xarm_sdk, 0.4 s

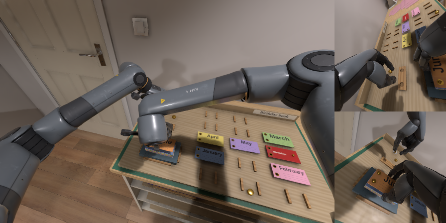R 465 41 77, -2 1 -100, 97 -24 -2, 54, tips 17 12 123, 27 82 125, 6 82 124, -14 43 56. L 602 43 122, 0 0 -100, -28 96 0, 7, tips 17 -29 123, 25 -63 125, 6 -44 75, -13 -40 67. Base. Camera 133 3 557, 73 2 -68, 3 -100 0
right.set_servo_cartesian([465.4, 40.8, 77.3, -179.0, -0.2, 76.0])
right.set_gripper_position(475)
right.move_thumb(17.1, 11.7, 123.4)
right.move_index(26.7, 81.8, 125.0)
right.move_middle(5.6, 81.9, 124.5)
right.move_ring(-13.6, 42.8, 56.4)
left.set_servo_cartesian([602.4, 43.5, 121.7, -179.9, -0.2, -164.0])
left.set_gripper_position(65)
left.move_thumb(17.0, -29.5, 123.1)
left.move_index(24.9, -62.9, 125.1)
left.move_middle(5.6, -43.6, 75.0)
left.move_ring(-13.1, -39.9, 66.9)
base.move(0.0, 0.0, 0.0)

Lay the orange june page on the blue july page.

right.set_servo_cartesian([465.4, 41.1, 71.4, -179.0, -0.3, 76.1])
right.set_gripper_position(342)
right.move_thumb(18.3, 22.0, 122.5)
right.move_index(26.8, 75.7, 124.8)
right.move_middle(5.6, 76.7, 123.7)
right.move_ring(-13.4, 42.5, 56.7)
left.set_servo_cartesian([602.4, 43.2, 121.8, -180.0, -0.2, -164.0])
left.set_gripper_position(68)
left.move_thumb(17.0, -28.8, 123.1)
left.move_index(25.3, -62.9, 125.1)
left.move_middle(5.6, -44.2, 74.4)
left.move_ring(-13.3, -40.3, 66.4)
